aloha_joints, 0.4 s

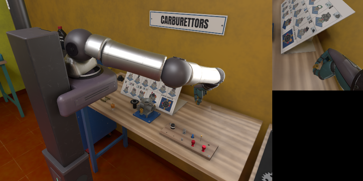R joints 69 100 73 62 -54 51 -71, 578 -266 86, 1 -1 -100, 69 72 0, 5, tips 15 31 124, 16 58 126, 6 45 63, -10 42 56, -22 41 51. Torso joints 912. Base. Camera -316 -592 657, 66 58 -48, 65 -76 -2
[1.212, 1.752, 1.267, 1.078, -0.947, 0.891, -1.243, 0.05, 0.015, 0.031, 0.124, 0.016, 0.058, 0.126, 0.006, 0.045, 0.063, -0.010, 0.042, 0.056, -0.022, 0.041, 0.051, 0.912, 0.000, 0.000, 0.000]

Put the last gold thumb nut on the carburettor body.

[1.384, 1.725, 1.253, 1.313, -0.955, 1.060, -1.483, 0.00, 0.016, 0.043, 0.121, 0.017, 0.047, 0.122, 0.006, 0.045, 0.063, -0.010, 0.042, 0.056, -0.021, 0.041, 0.052, 0.913, 0.000, 0.000, 0.000]
